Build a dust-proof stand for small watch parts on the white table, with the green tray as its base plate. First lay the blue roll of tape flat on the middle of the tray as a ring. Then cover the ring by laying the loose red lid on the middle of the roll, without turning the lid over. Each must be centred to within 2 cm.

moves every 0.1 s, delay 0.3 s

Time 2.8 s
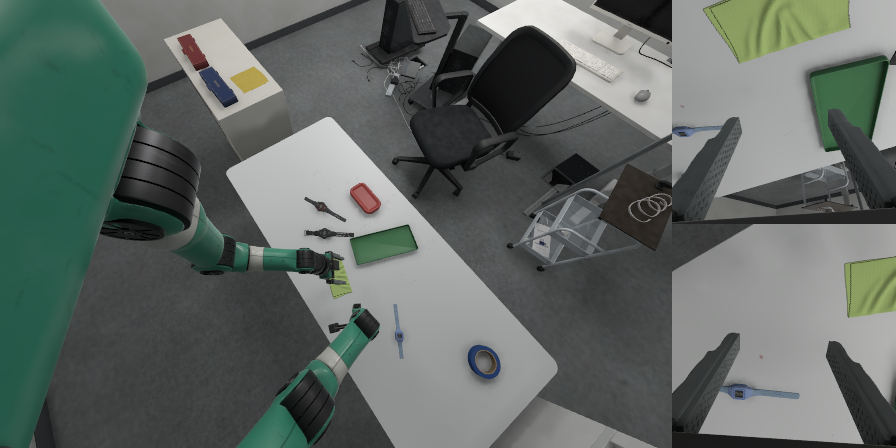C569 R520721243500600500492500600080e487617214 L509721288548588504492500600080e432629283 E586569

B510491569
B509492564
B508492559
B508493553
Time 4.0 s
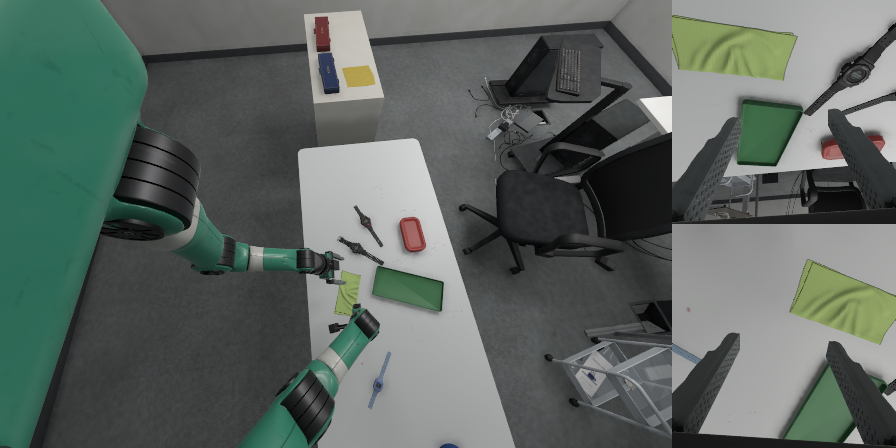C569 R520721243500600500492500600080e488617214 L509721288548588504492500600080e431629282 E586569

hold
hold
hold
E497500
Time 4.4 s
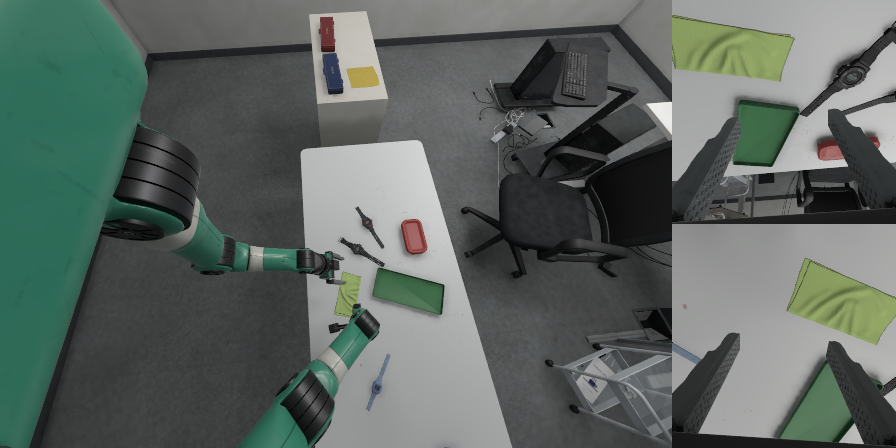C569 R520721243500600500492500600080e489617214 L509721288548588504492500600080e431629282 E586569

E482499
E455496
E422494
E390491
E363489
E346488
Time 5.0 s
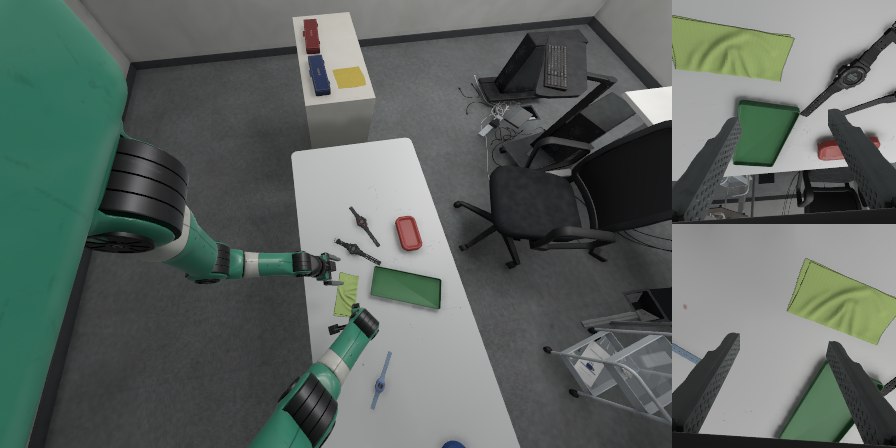C568 R520722245500600500483500598080e491617213 L504721289547588508483500598080e427629275 E581568

E337487
E340487
E352488
E374490
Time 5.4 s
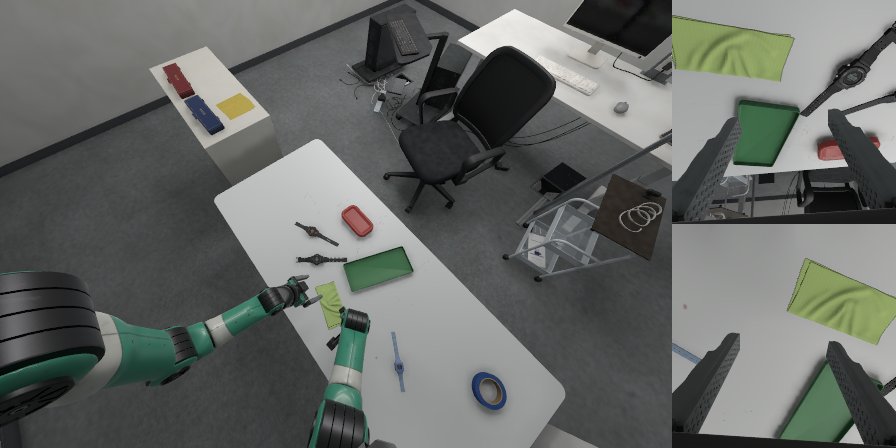C566 R513722252500600500433500575080e506618210 L477721281536588532433500575080e419630229 E549566

E404492
E439495
hold
hold
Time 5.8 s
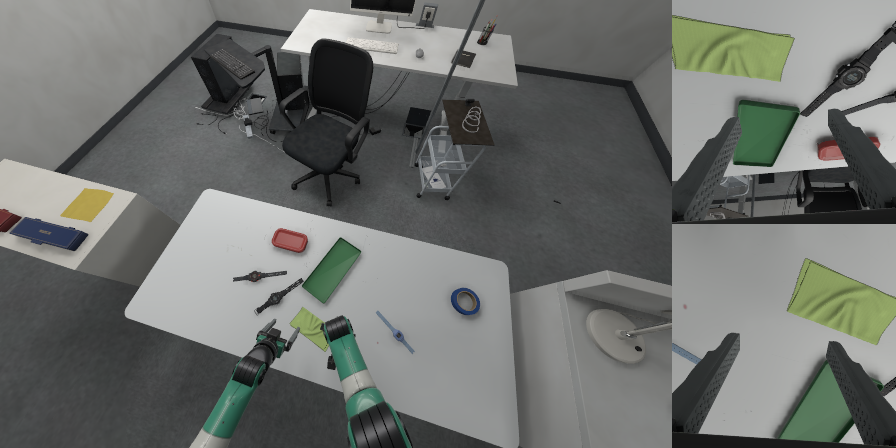C563 R502723255500600500403500524080e521618216 L456722258511588547403500524080e438631182 E514563

hold
hold
hold
hold
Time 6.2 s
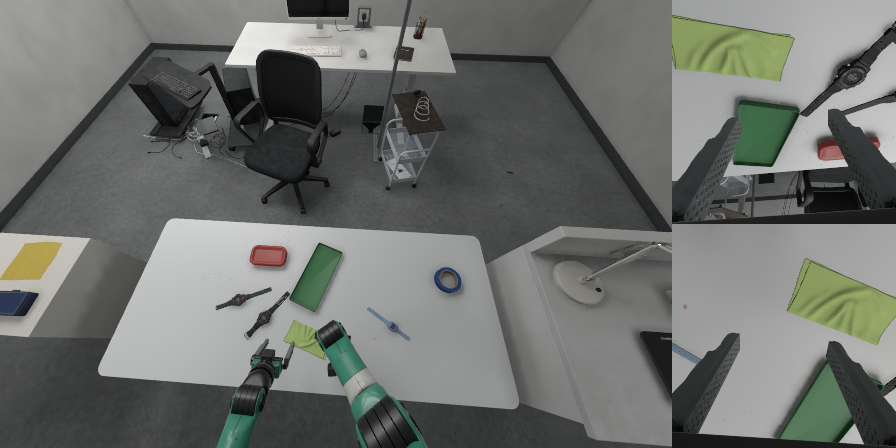C562 R500723255500600500400500508080e523619219 L453722251504588548400500508080e447631173 E505562

R502498506501505501500 L500499507500496497500
R504496513502511502497 L501497514500490494496
R508493525503520504500 L502494527501482489500
R512490534504527505497 L503491538501475485496
R517486543506534507500 L503488547501468481500
R521484547506539508500 L503485554502465478496
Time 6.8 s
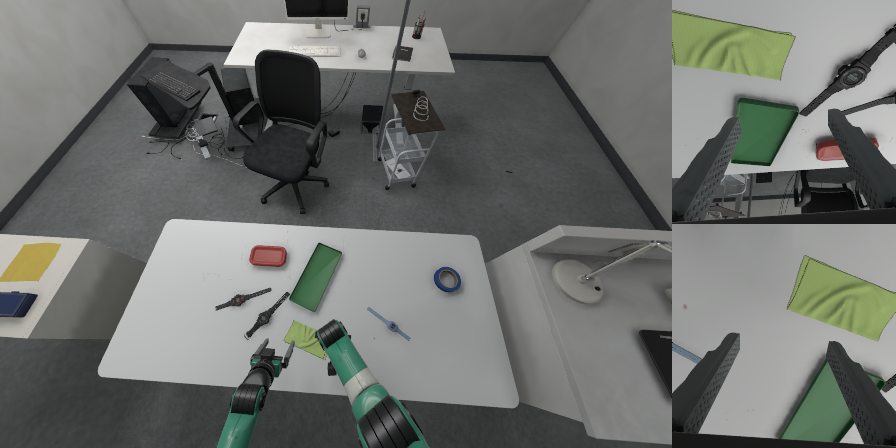C562 R500723256499600501401499512078e524619219 L453722252504588548400502505077e447631174 E505562

R525482549507541509500 L503483556502463476500
R528481550507542509496 L502480556502463475497
R531479550507542509500 L501478557501463474500
R534479549507542510500 L501476557501463474496
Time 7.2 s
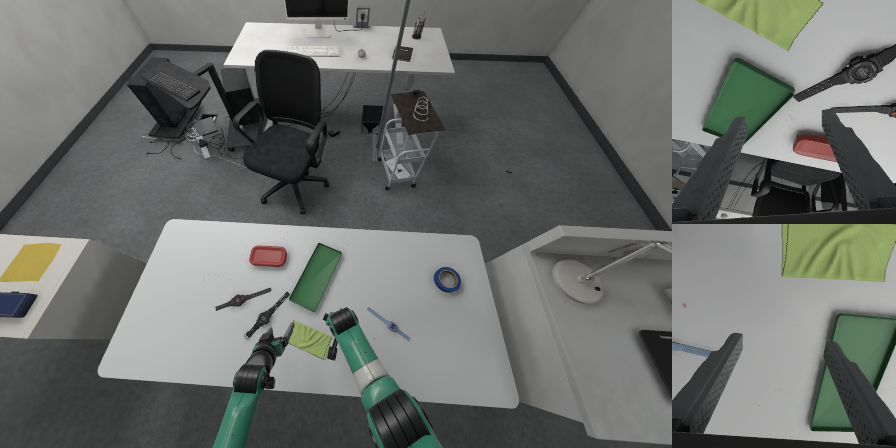C562 R504719268494600507410491543075e529619221 L454719265505586551405521475069e448632183 E505562

R538478548507542511500 L500474556501463474500
R541477547507542511496 L500472556501463473497
R545476545507542511500 L499470555500464473500
R548475543507542512497 L498468555500465472496
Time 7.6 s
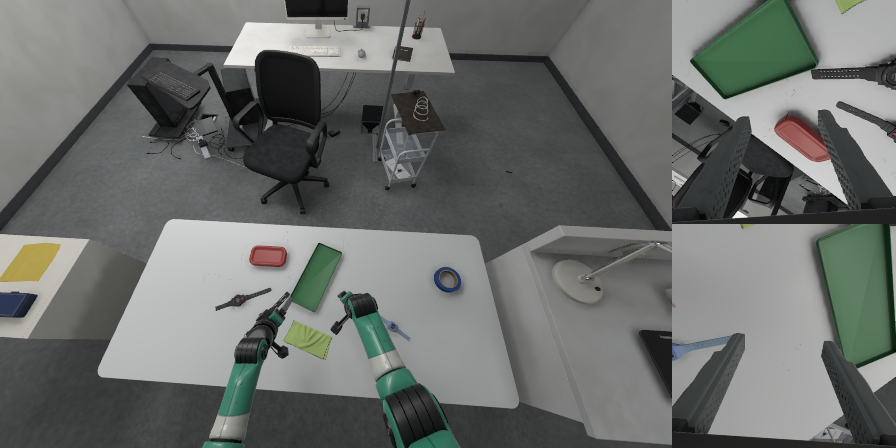C562 R513713283489598518440479577071e535619224 L455712283507583555432544442062e449633195 E505562

R551474541507541512500 L498466554500465472500
R554473538508541513500 L497464553500465471497
R557472536508541513500 L497461552500465471500
R560471533509541514496 L496459551500466470496
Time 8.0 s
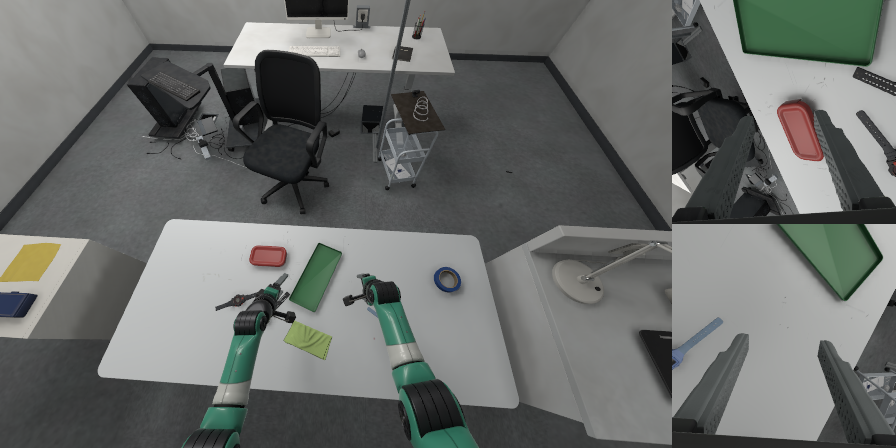C562 R527705298488595530483468593064e542618226 L454703300509581559475559423055e449631208 E505562

R563470530509540514500 L496457550500467470500
R566469527510540515500 L495456549500467469496
R568468523510540515500 L494454548500467469500
R570467520511539516495 L493452547499467468497
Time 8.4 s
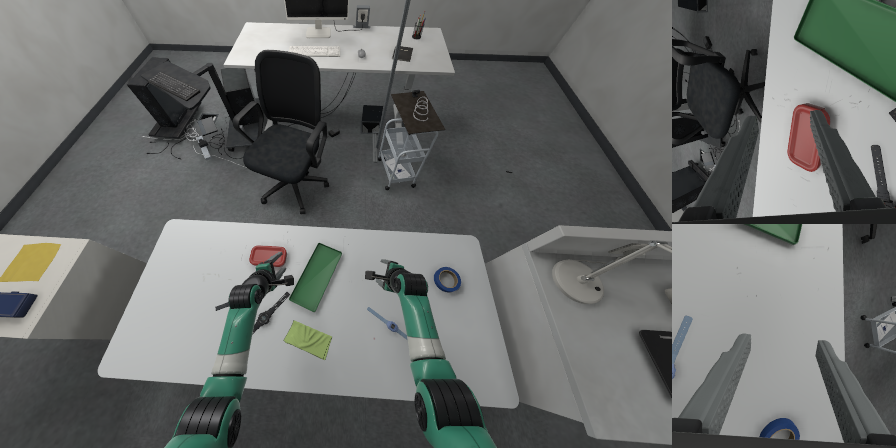C562 R544697310491590542530462587060e549618227 L453692317511577563524559423048e448627220 E505562

R572466516511539516500 L493450545499468468500
R574465513512539516500 L493448543499469468497
R576464508513538516500 L493449539499471469500
R577464504514538517496 L494452535499474471500
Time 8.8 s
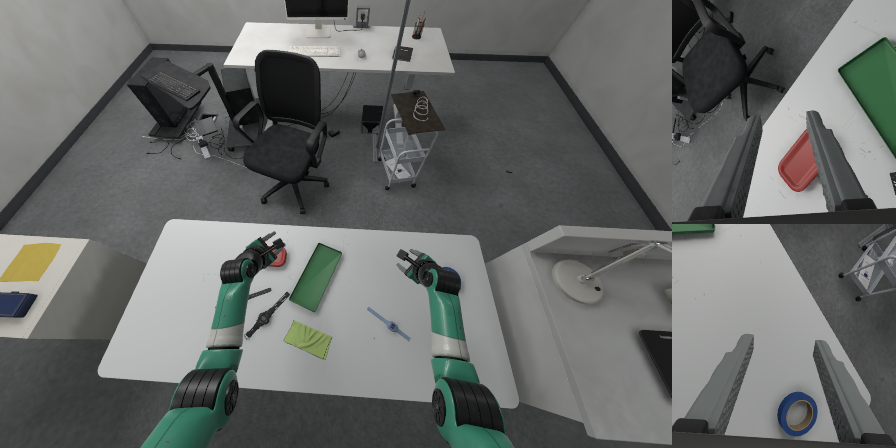C562 R565687318497584554570463561055e556618227 L451678332513573567566543439041e446621231 E505562

R579463499514537517500 L495461528499479477500
R578463495515537517500 L496471521499485483500
R575464492515534516500 L498483512499491490500
R568466490514531515497 L499491506
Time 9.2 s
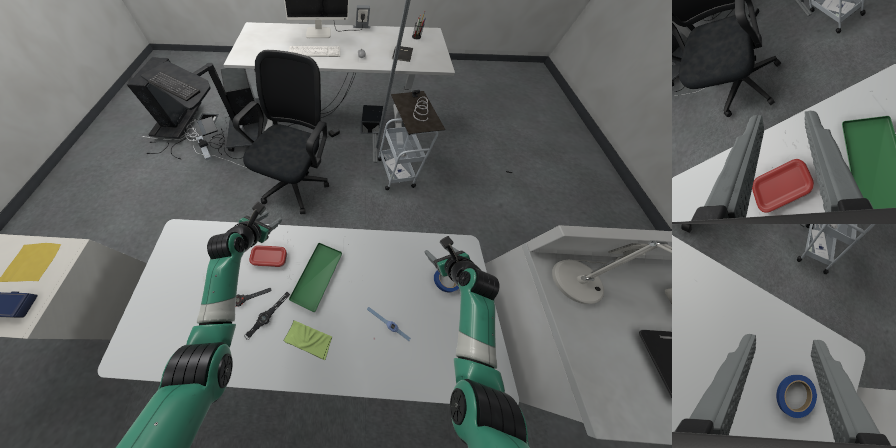C562 R588676321507576564594473522051e564617225 L449662345515569571592515465038e444613241 E505562

R555472491512525511500 L499497502500498498500
R541479493509518508500
R524488496505511505500
L500500500
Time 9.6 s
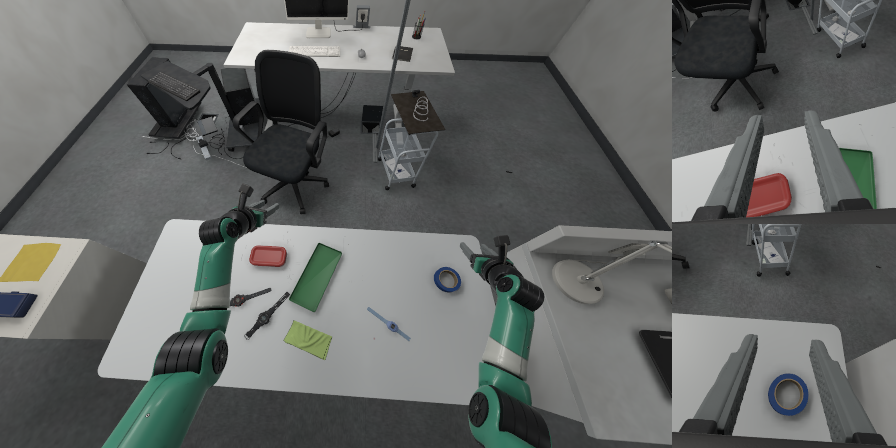C562 R612664319519568571598491482048e571617223 L448654350516567572598501478038e443609245 E505562

hold
R501500499
hold
hold
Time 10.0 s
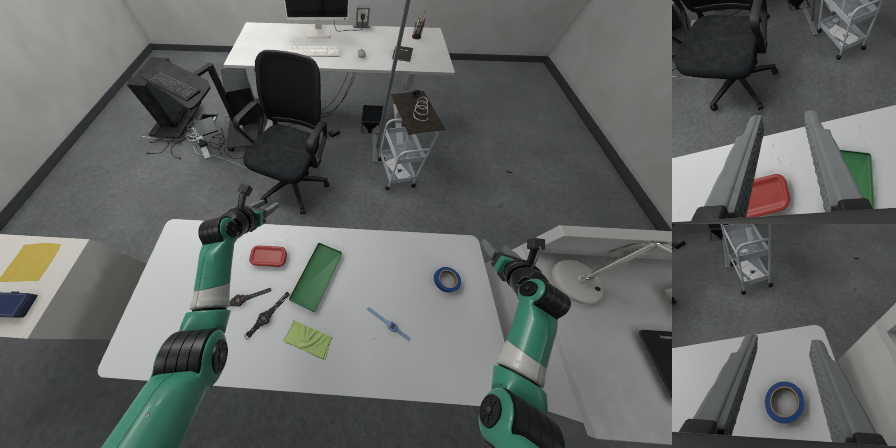C562 R622659318526564572594500466048e574616222 L448654350516567572598500479038e443609245 E505562

R500502500 L500501500
R500504500e499504499 L500503500e500504500
R500508500e499508499 L500507500e500508500
R500512500e499514499 L500512500e500513500
R500517500e499518499 L500517500e500518500
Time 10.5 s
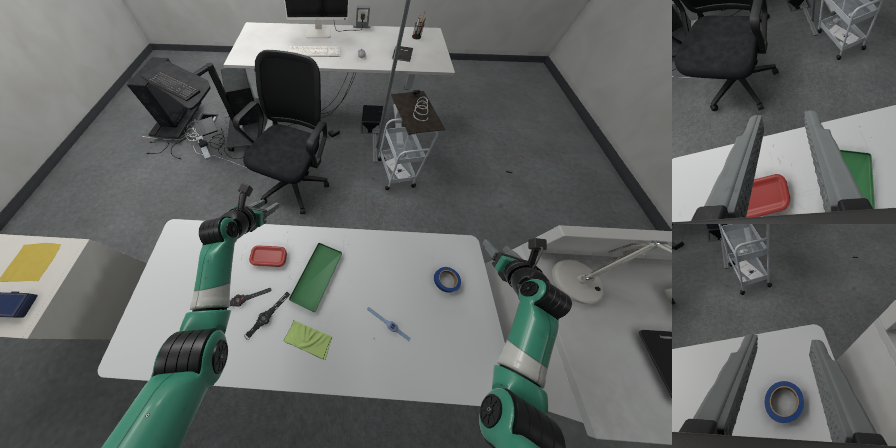C562 R622659318526565572594500466048e574616222 L448654350516567572598500479038e443609245 E505562

R500522500e499523499 L500522500e500523500
R500527500e499527499 L500527500e500527500
R500531500e499529500 L500531500e500529500
R500536500e500530500 L500536500e500529500
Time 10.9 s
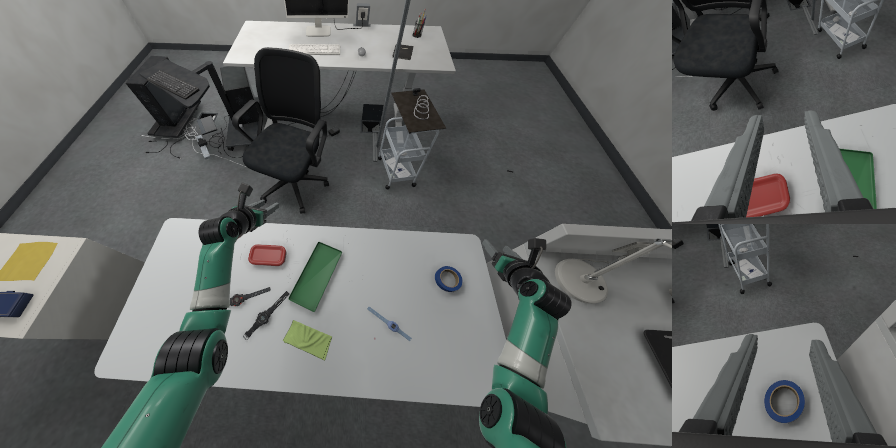C562 R622659318526565572594500466048e574615222 L448654350516567572598500479038e443608245 E505562

R500535500e500530500 L500535500e500529500
R500534500e500530500 L500534500e500529500
R500530500e499530500 L500531500e500530500
R500530500e499530499 L500530500e500530500
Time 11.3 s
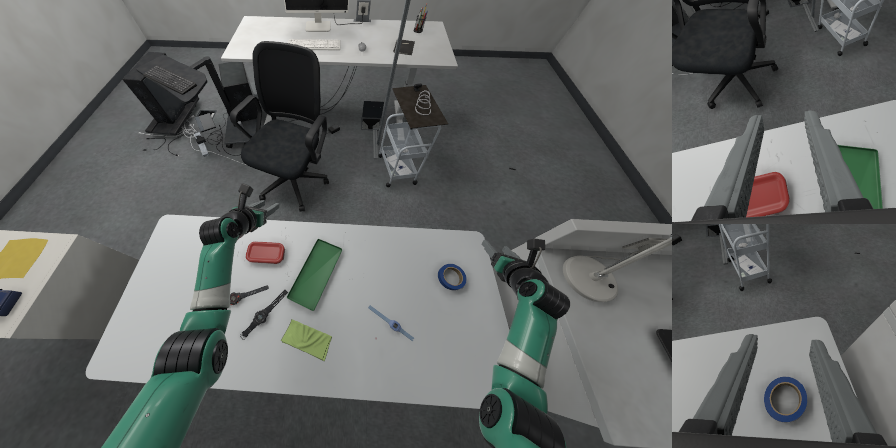C562 R622660318526565572594500466048e574615222 L448655350516567572598500479038e443608245 E505562

R500529500e499530500 L500529500e500530500
R500530500e499530500 L500530500e500530500
R500531500e500530500 L500530500e500530500
R500530500e500530500 L500529500e500530500
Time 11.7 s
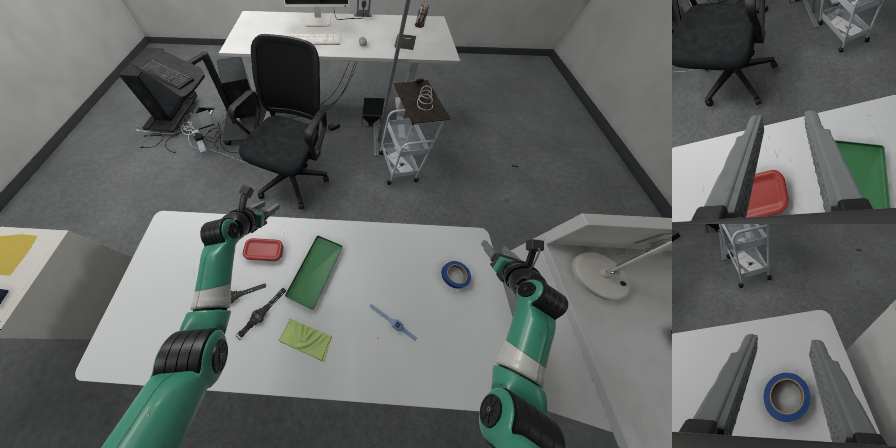C562 R622660318526565572594500466048e574615222 L448656350516567572598500479038e443607245 E505562

R500530500e500530500 L500530500e500530500
R500528500e499530499 L500529500e500530500
R500530500e499530500 L500530500e500530500
R500529500e499530499 L500529500e500530500
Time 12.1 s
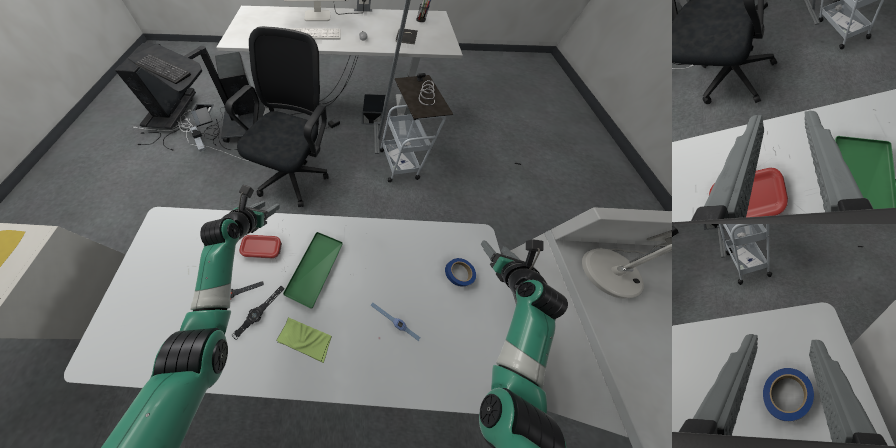C562 R622661318526565572594500466048e574615222 L448656350516567572598500479038e443608245 E505562

R500530500e500530500 L500530500e500530500
R500529500e500530500 L500529500e500530500
R500530500e500530500 L500530500e500530500
R500531500e500530500 L500531500e500530500
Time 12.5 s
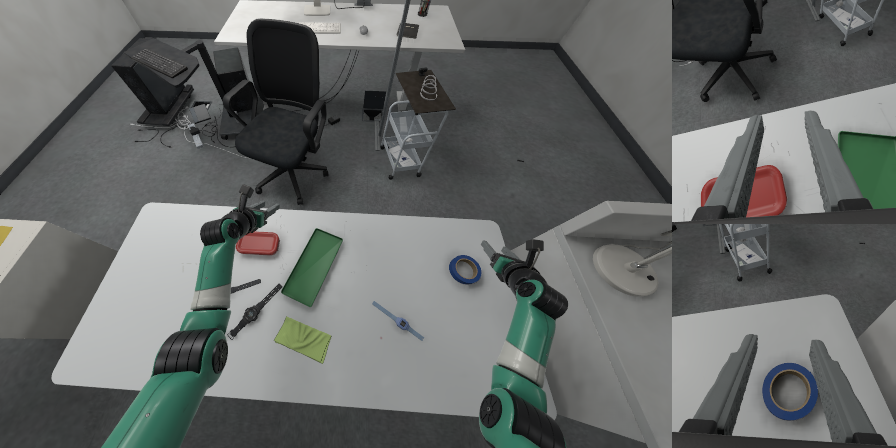C562 R622661318526565572594500466048e574615222 L448656350516567572598500479038e443608245 E505562

R500530500e500530500 L500530500e500530500
R500530500e500530500 L500530500e500530500
R500529500e500530500 L500529500e500530500
R500529500e500530500 L500529500e500530500
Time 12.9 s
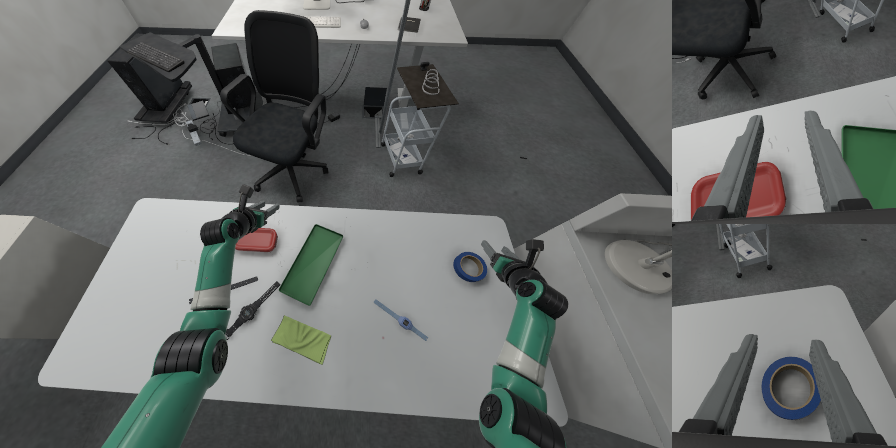C562 R622661318526565572594500466048e574615222 L448656350516567572598500479038e443608245 E505562

R500530500e500530500 L500530500e500530500
R500530500e500530500 L500530500e500530500
R500530500e500530500 L500530500e500530500
R500529500e500530500 L500529500e500530500
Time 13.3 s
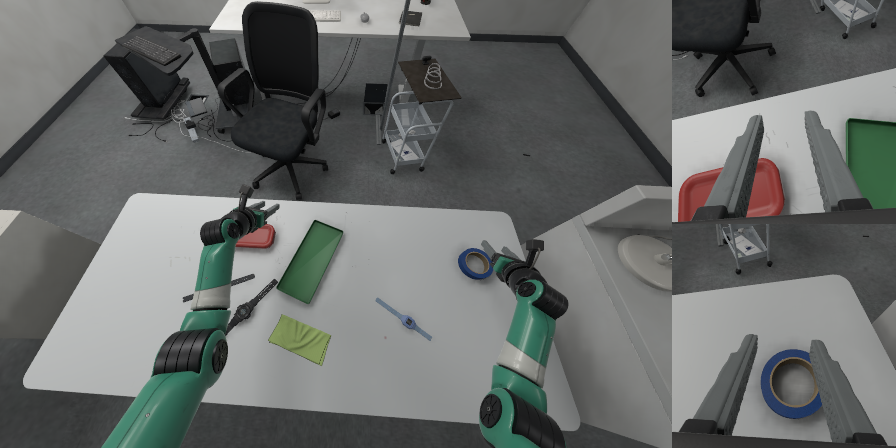C562 R622660318526565572594500466048e574615222 L448656350516567572598500479038e443608245 E505562

R500529500e500530500 L500529500e500530500
R500530500e500530500 L500530500e500530500
R500531500e500530500 L500531500e500530500
R500530500e500530500 L500530500e500530500
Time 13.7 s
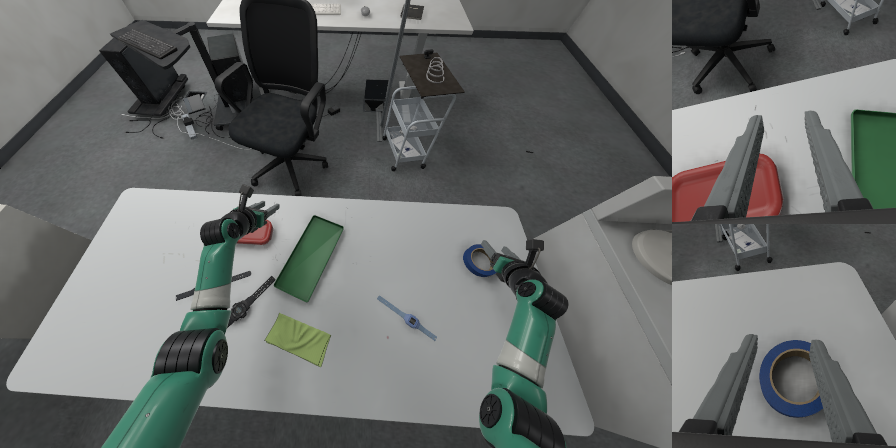C562 R622660318526565572594500466048e574615222 L448656350516567572598500479038e443608245 E505562

R500526500e499530499 L500526500e500530500
R500522500e499529499 L500521500e500528499
R500517500e499523499 L500517500e500522499
R500512500e500515500 L500512500e500515500
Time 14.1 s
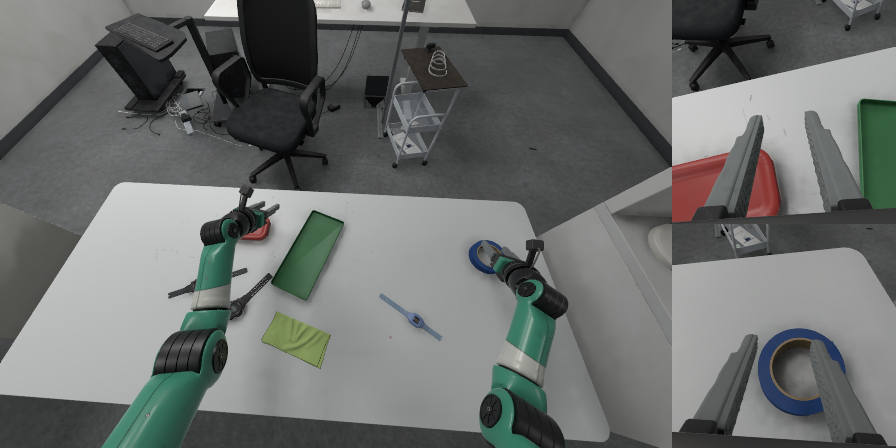C562 R622660318526565572594500466048e574615222 L448656350516567572598500479038e443608245 E505562

hold
hold
hold
hold
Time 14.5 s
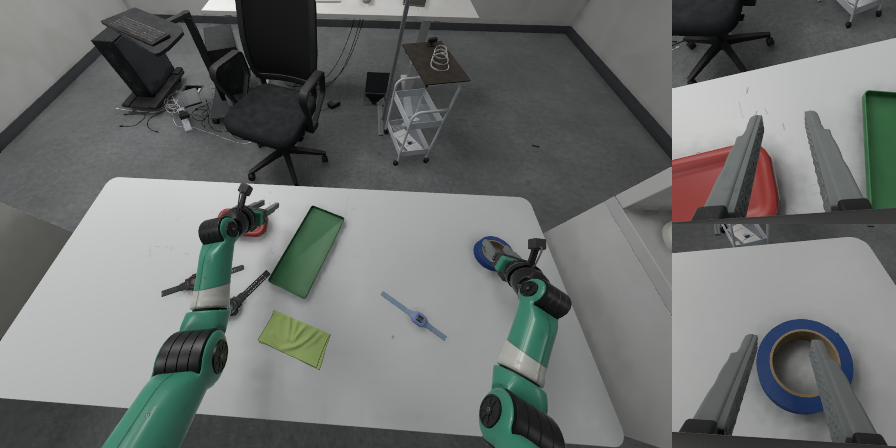C562 R622659318526565572594500466048e574616222 L448654350516567572598500479038e443609245 E505562

R496507504
R491513508498500500500
R488521510
R488524510498500501500
R492526507
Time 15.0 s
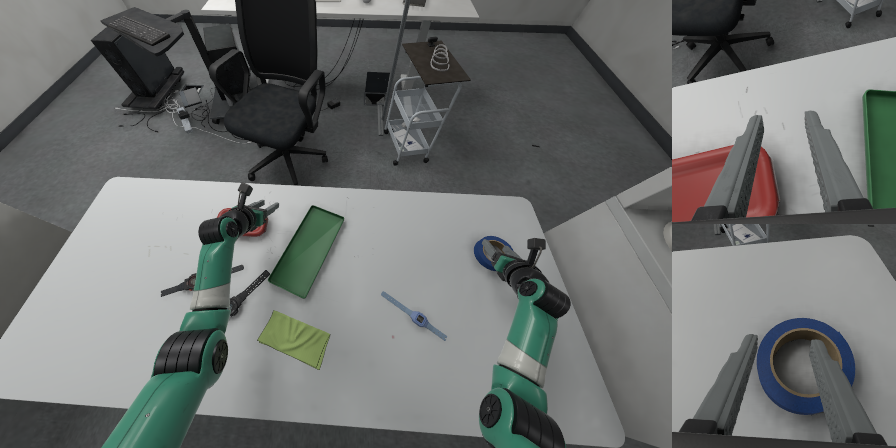C562 R622660318526565572594500466048e574616222 L448654350516567572598500479038e443609245 E505562

R496523504499500500500
R499517501
hold
hold
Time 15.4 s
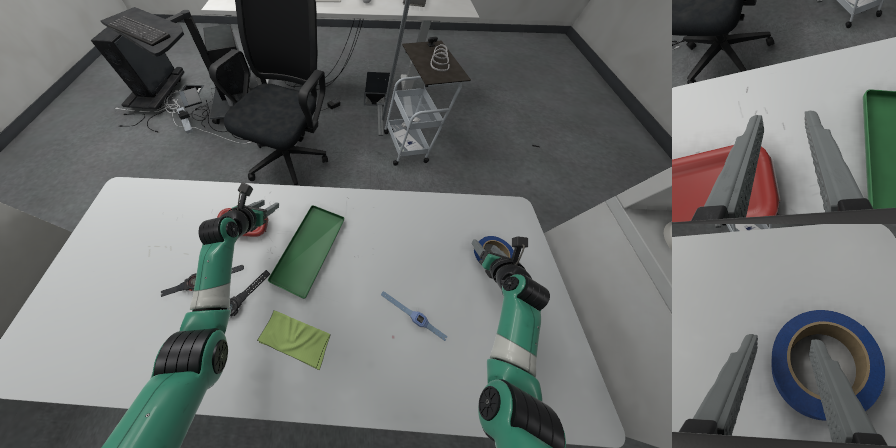C562 R619667321525566570594500466048e573614225 L448654350516567573598500479038e443609245 E505562

R500501500500500500460
R500500500500500500460
R500500500500500500460
R500500500500500500460
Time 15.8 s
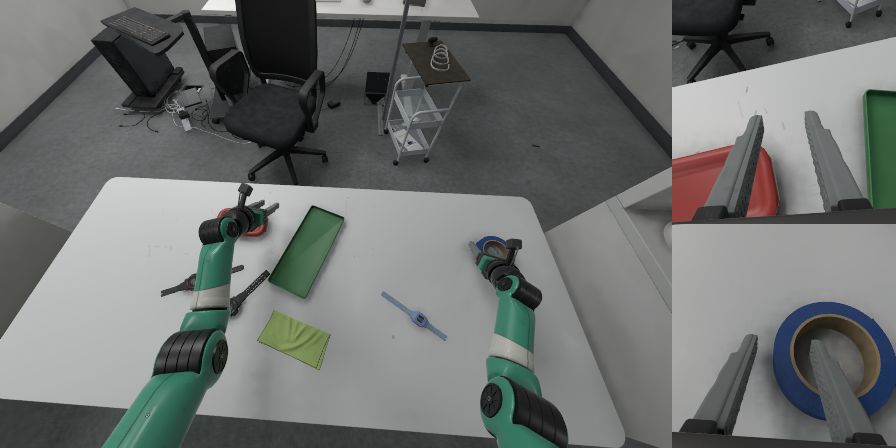C562 R618670321526566570594499466048e573613227 L448654350516567572598500479038e443609245 E505562

R500500500500500500472
hold
hold
hold
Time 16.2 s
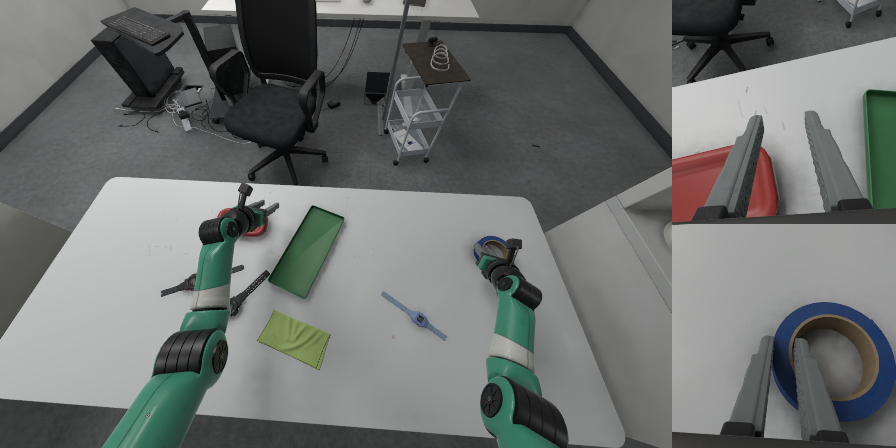C562 R618670321526566570594499466018e573613227 L448654350516567572598500479038e443609245 E505562

R500490500
R499479500501500501500
R495467502502500500500
R489462505502498500500
R473466511502495500500
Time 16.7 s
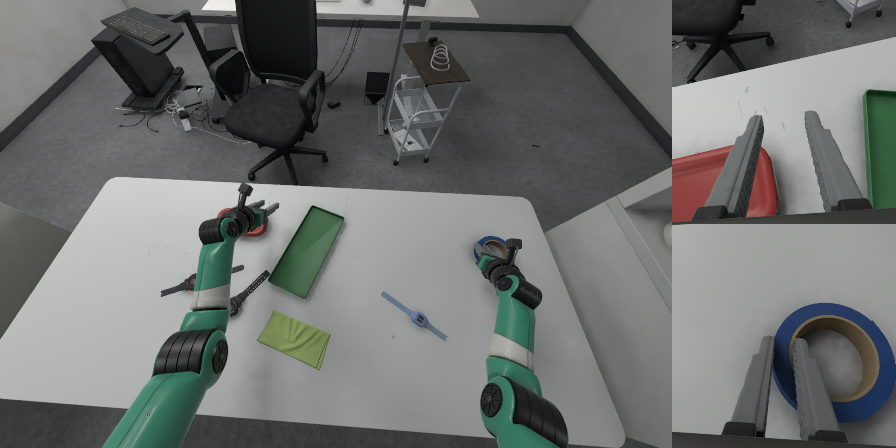C562 R618670321526566570594499466017e573613226 L448654350516567572598500479038e443609245 E505562

R457474517502491500500
R442485522502488500500
R432492525501486500500
R426497525501485500500
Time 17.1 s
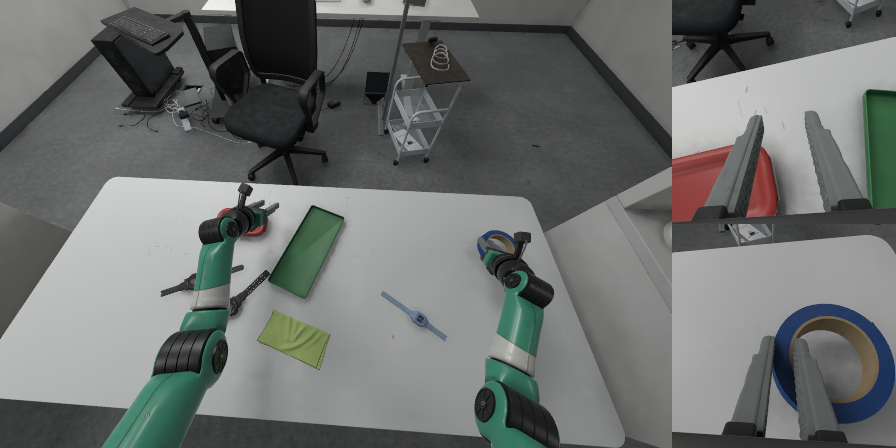C562 R615659322524565572595500467017e571615225 L448654350516567572598500479038e443609245 E505562

R423499523501485500500
R422500519501484500500
R421500516501484500500
R420499513501484500500
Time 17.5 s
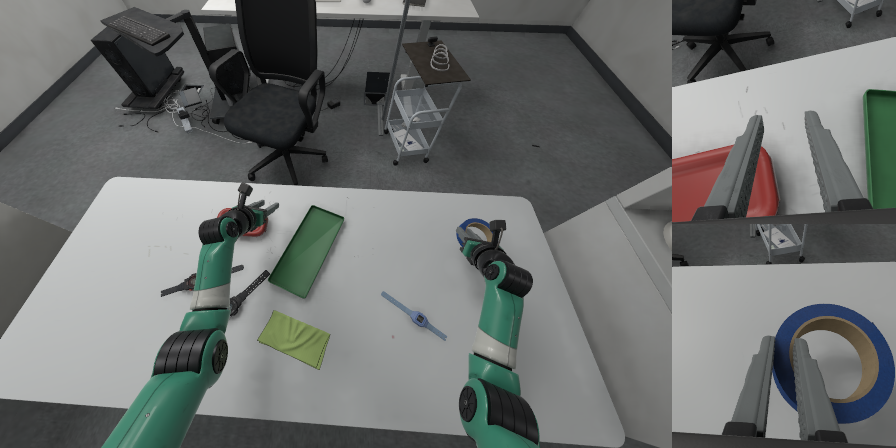C562 R596655329515564575598501480017e565616226 L448654350516567572598500479038e443609245 E505562

R420499510501484500500
R419499507501484500500
R419499503501484500500
R419499500501484501500
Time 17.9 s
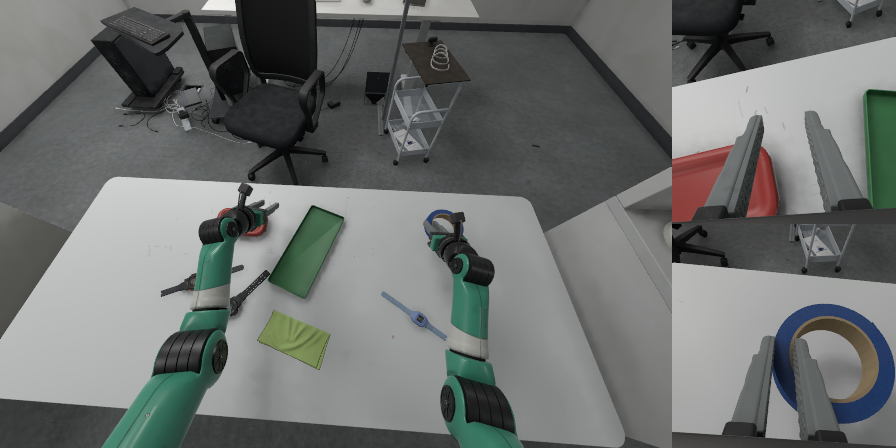C562 R571655335502564577600500497017e558617228 L448654350516567572598500479038e443609245 E505562

R420499496500484501500
R420499493500484501500
R420499490500484500500
R421499486501484500500
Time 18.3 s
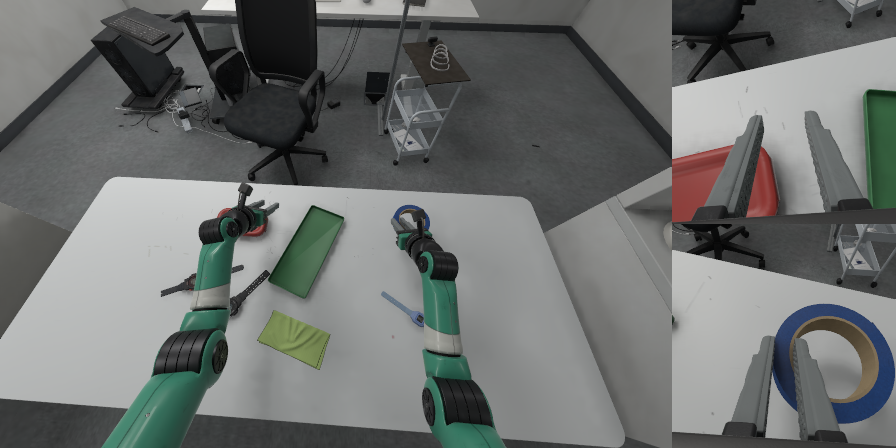C562 R546655336489563577599500514017e550617228 L448654350516567572598500479038e444609245 E505562

R421499483501484500500
R422499479501484500500
R423499477501484501500
R424499474500484501500
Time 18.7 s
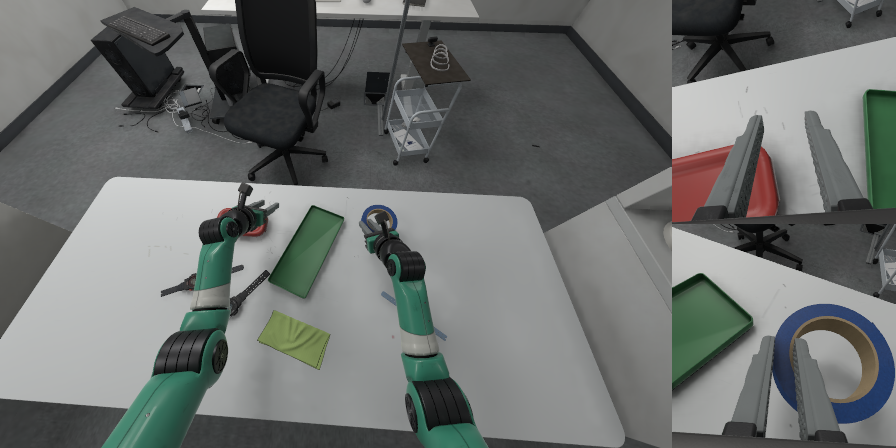C562 R521655334476563574595501530017e543617227 L448654350516567572598500479038e443609245 E505562

R425500471500484501500
R427500468500484500500
R432502468500485500500
R446509473499488499500
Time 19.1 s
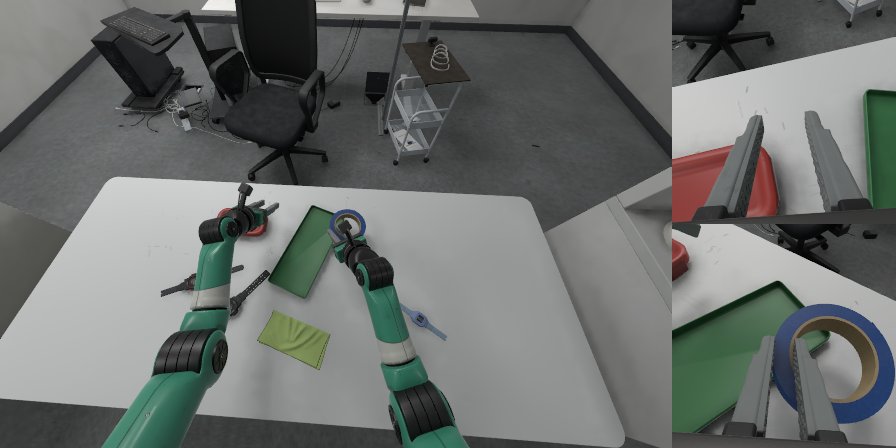C562 R497655327464562570589500546017e536618225 L448654350516567572598500479038e444609245 E505562

R462516480497491498500
R478521488496495497500
R489523494496497497500
R495518497
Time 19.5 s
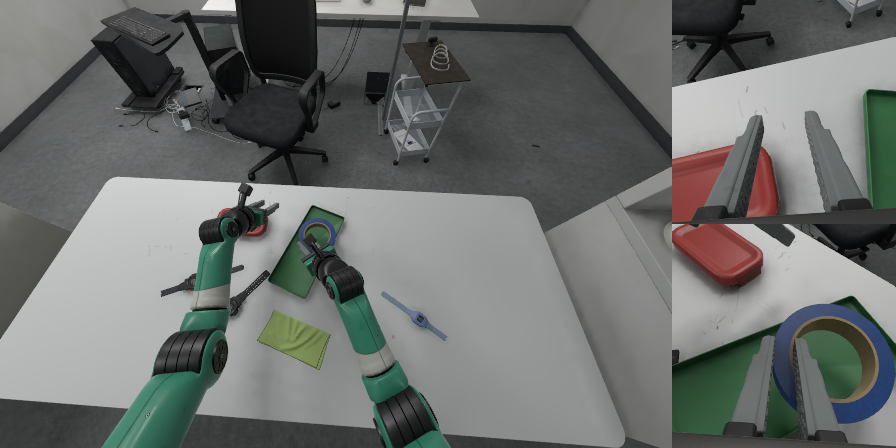C562 R475655317453562563580500560017e529618223 L448654350516567572598500479038e444609245 E505562

hold
R500504499499500499500
hold
hold
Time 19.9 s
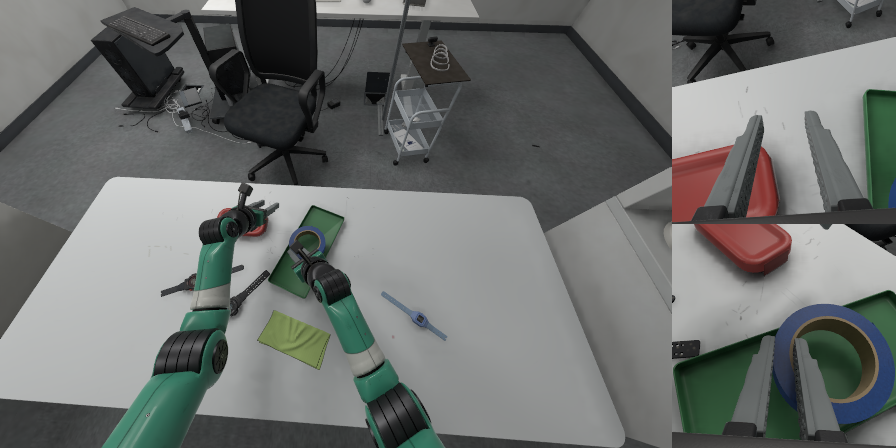C562 R469662314452566558577501563017e527616224 L448654350516567572598500479038e444609245 E505562

hold
R501505502
R501510503501499500500
R501514503
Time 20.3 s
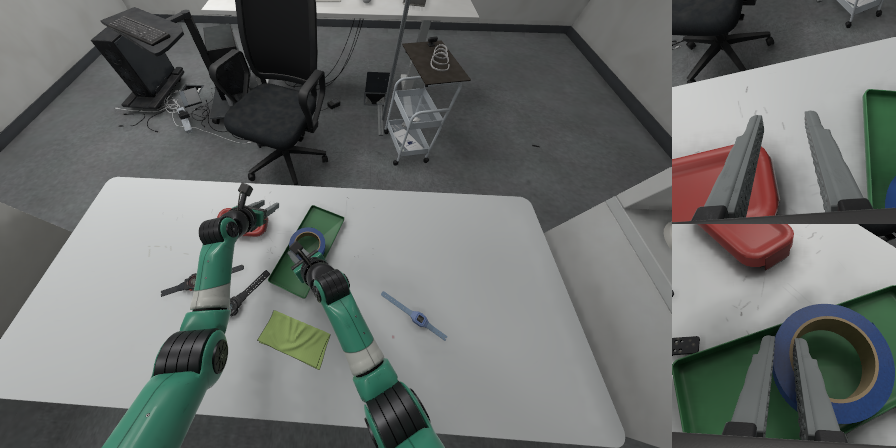C562 R469663313453567557577501563017e526616224 L448654350516567572598500479038e443609245 E505562

R501514501
R501512500
R500509500
hold
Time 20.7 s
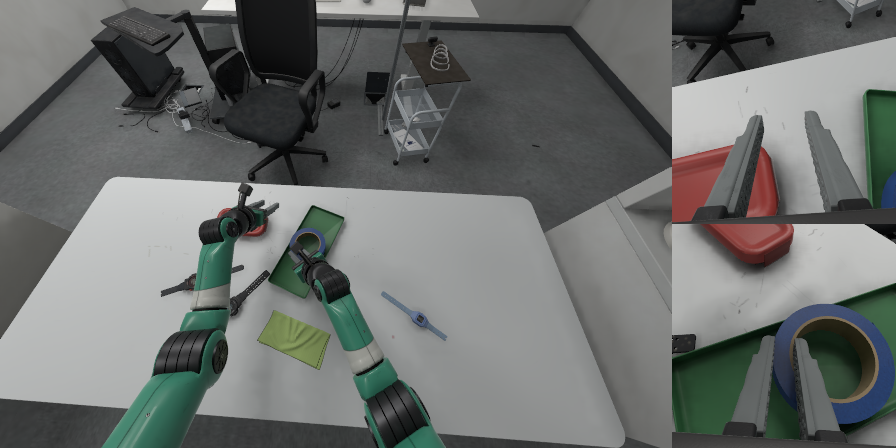C562 R469666314452567557577500564017e526616225 L448654350516567572598500479038e443609245 E505562

hold
R500502500499500500500
hold
hold
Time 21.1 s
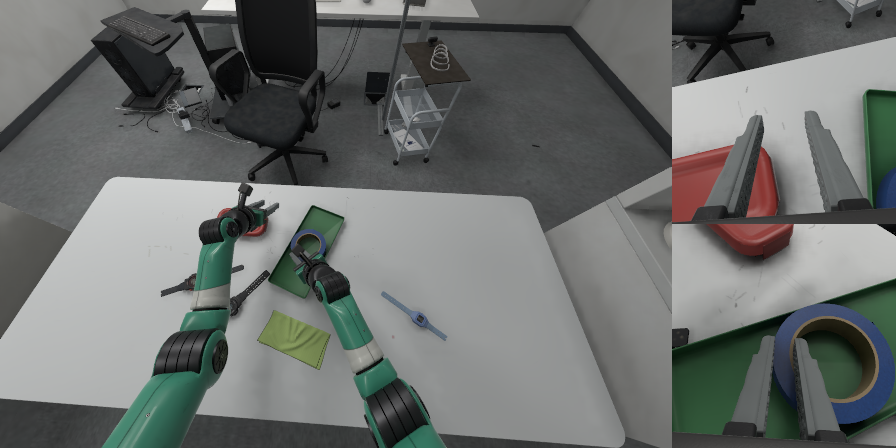C562 R470669314452566558577499564017e526615225 L448654350516567572598500479038e443609245 E505562

hold
R500501499499500501523
hold
hold
hold
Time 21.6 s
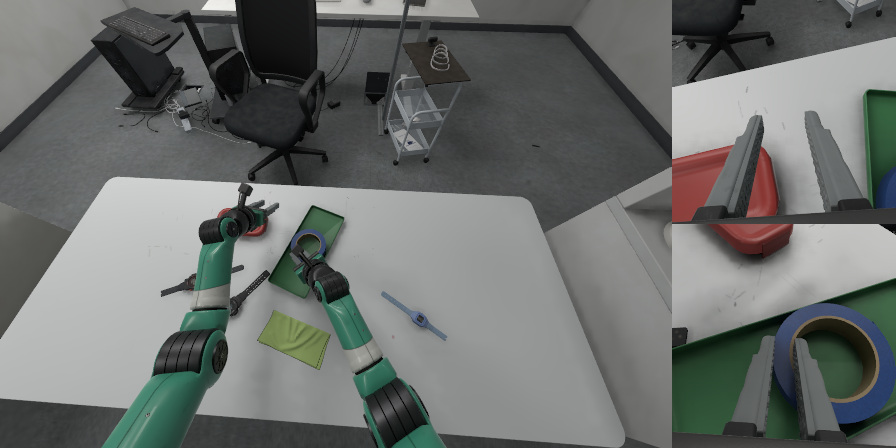C562 R470669314453567558577499564017e526615226 L448654350516567572598500479038e443609245 E505562

hold
hold
R500494500
R501485499501500501500
R505474499502501502504
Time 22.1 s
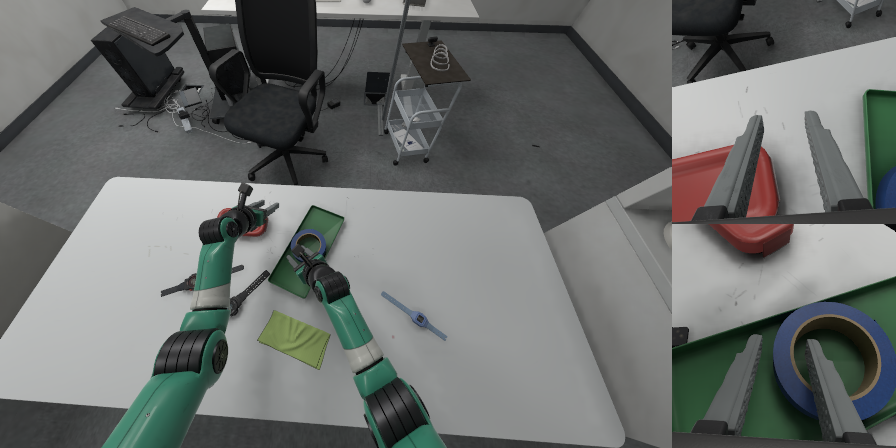C562 R470669314452567557577500564040e526615226 L448654350516567572598500479038e443609245 E505562

R511466501503502503500
R522467508503504503518
R537474520502507502500
R550483530501509501517
